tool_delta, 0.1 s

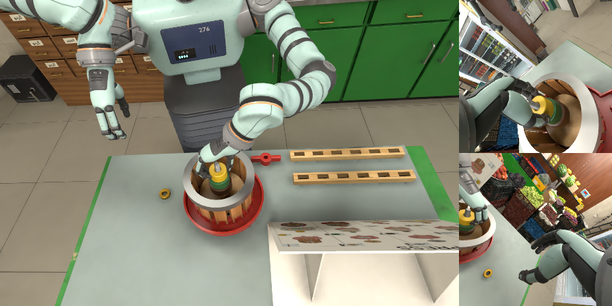R -253 382 373, 0 100 0, -2 0 -100, 46, tips 13 10 104, 20 69 105, 6 69 106. L -71 508 329, -1 100 -2, 97 1 24, 31, tips 13 -16 104, 20 -60 105, 6 -60 105. Base. Camera 686, -7 80 60, 100 8 0

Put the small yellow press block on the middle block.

R504504521500500496499t500500500i500500500m500501500 L500500500500500500486t499500500i500501500m500501500 B500500500
